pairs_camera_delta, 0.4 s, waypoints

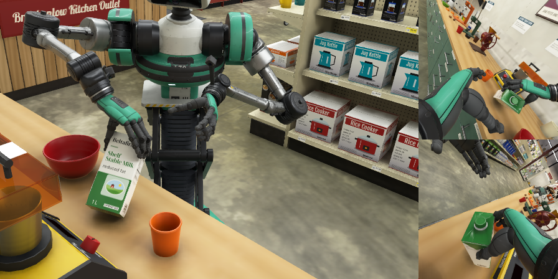R -208 23 1047, -9 95 29, 97 14 -17, 84, tips 14 -1 126, 21 99 126, 5 97 126, -12 95 121, -27 96 107. L -70 -52 1144, -80 43 -42, -58 -41 70, 96, tips 15 22 118, 21 -116 118, 4 -116 119, -13 -117 115, -28 -113 96. Camera 670, 5 -88 -48

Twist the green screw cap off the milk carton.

R: position x=+4 y=-6 z=+0 rotation rx=+1.9 ry=+4.1 rz=-0.1 grip=-15 thumb thumb_x=-1 thumb_y=+38 thumb_z=-1 index index_x=+1 index_y=-23 index_z=+2 middle middle_x=-1 middle_y=-16 middle_z=-1 ring ring_x=+0 ring_y=-6 ring_z=+1 | L: position x=+0 y=+0 z=+0 thumb thumb_x=+0 thumb_y=+0 thumb_z=+0 index index_x=+0 index_y=+0 index_z=+0 middle middle_x=+0 middle_y=+0 middle_z=+0 ring ring_x=+0 ring_y=+1 ring_z=+1 little little_x=+0 little_y=+0 little_z=+0
